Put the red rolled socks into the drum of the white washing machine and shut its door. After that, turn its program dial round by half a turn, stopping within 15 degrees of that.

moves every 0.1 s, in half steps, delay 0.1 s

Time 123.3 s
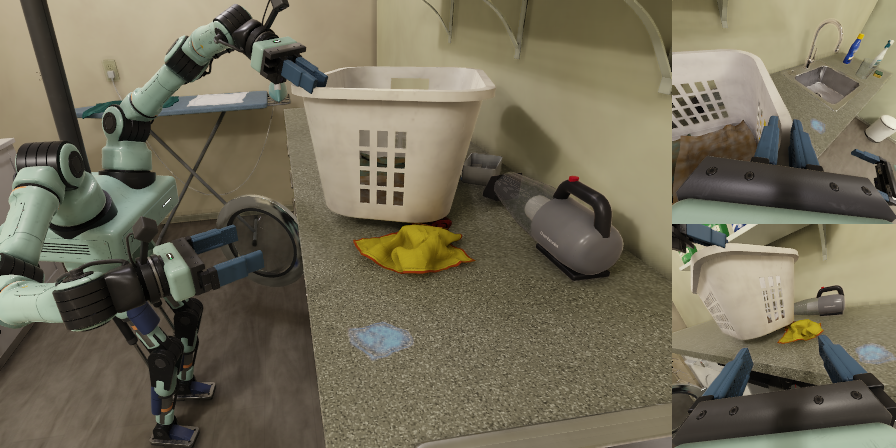C528 R462586397582500557557501418092e352605402 L491536449572542444437503422019e404531539

L461502479503510503500
L459500479502512505500
L457500478502512505500
L465500481502512505500
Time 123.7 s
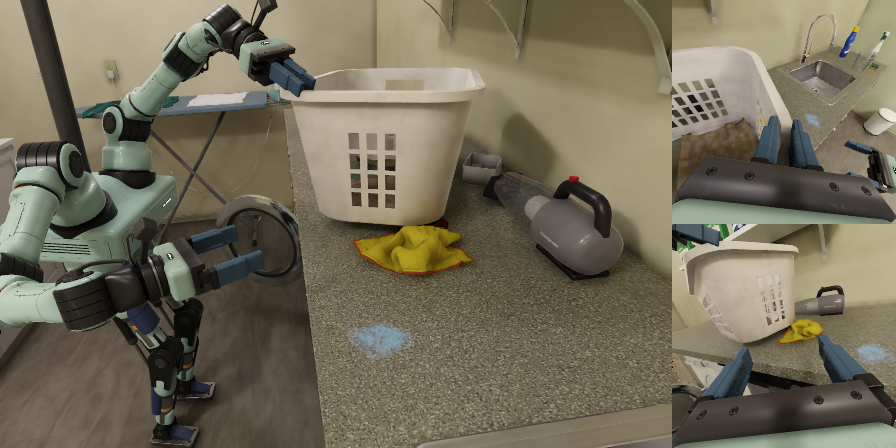C528 R462586397582500557557501418092e352605402 L486536447569544443435505424019e403529540

hold
hold
hold
hold
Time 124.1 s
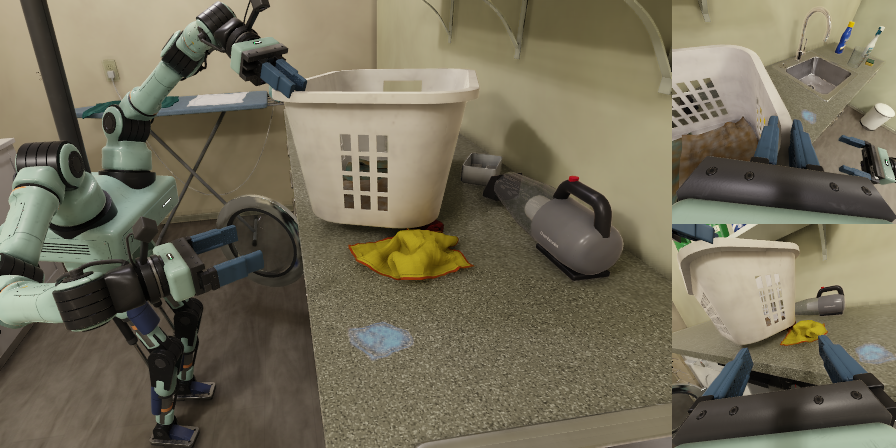C528 R462586397582500557557501418092e352605402 L483536445568545442433505426019e402528540

L495486507497504503500
L494472519493502501500
L494462536491500501500
L498464551493496497500
L504478575497492497500
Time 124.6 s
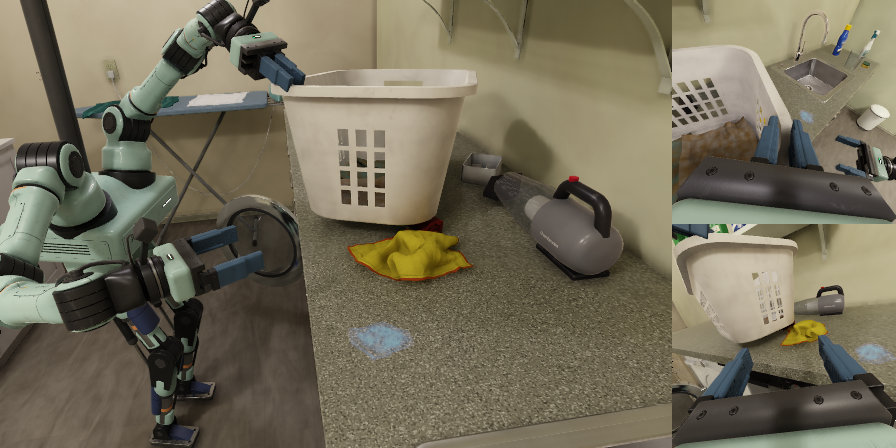C528 R462587397582500557557501418092e352605402 L482533447567544440432502427019e402526543

L510494595502490496500
L513506609503486497500
L514512612503486499500
L513522609505486498500
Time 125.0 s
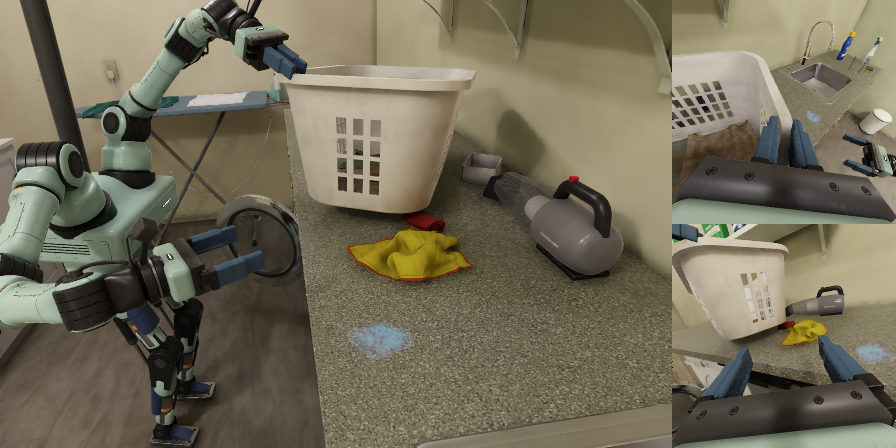C528 R462586397582500557557501418092e352605402 L483531462570542442435503424019e400520557

L516532608509484499500
L517544605512484498500
L517550600514482497500
L516556593514484497500
